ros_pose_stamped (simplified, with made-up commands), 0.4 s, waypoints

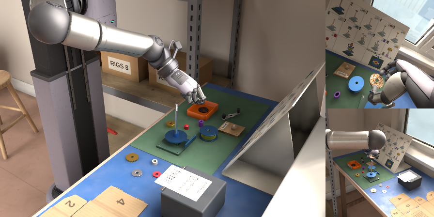R 482 -37 140, 10 36 -93, 97 -25 0, 19, tips 13 17 91, 14 59 92, 5 37 53, -8 35 47. Base. Camera 931 -831 652, -50 70 -51, 82 57 -1
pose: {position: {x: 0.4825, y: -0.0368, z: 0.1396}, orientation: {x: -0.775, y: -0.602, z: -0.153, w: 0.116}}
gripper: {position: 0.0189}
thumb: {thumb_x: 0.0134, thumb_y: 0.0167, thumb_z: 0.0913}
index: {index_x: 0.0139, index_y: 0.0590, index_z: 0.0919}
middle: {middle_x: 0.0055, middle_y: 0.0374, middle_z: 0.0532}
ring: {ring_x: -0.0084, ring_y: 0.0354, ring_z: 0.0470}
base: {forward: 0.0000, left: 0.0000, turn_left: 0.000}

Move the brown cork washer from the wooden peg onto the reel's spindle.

pose: {position: {x: 0.4495, y: -0.0797, z: 0.1510}, orientation: {x: -0.748, y: -0.636, z: -0.148, w: 0.123}}
gripper: {position: 0.0040}
thumb: {thumb_x: 0.0138, thumb_y: 0.0226, thumb_z: 0.0887}
index: {index_x: 0.0152, index_y: 0.0508, index_z: 0.0887}
middle: {middle_x: 0.0055, middle_y: 0.0370, middle_z: 0.0534}
ring: {ring_x: -0.0083, ring_y: 0.0351, ring_z: 0.0476}
base: {forward: -0.0001, left: 0.0000, turn_left: 0.000}
